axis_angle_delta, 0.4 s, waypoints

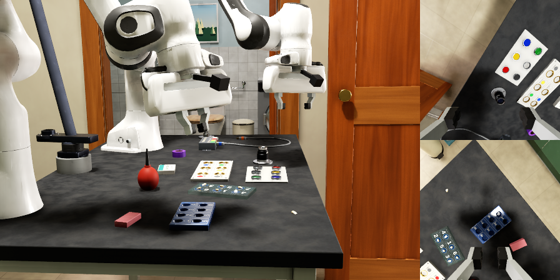R 495 -332 191, 25 -13 -96, -50 -87 -1, 20. L 625 173 182, 0 -10 -99, -72 -69 7, 80. Camera 797 -1232 334, -29 94 -18, 96 29 -2

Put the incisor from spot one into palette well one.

right position: -0.6 6.9 -3.5; rotation: -0.31 -0.39 -0.87 14.4
left position: 0.0 3.3 0.5; rotation: 0.54 0.78 0.31 0.2
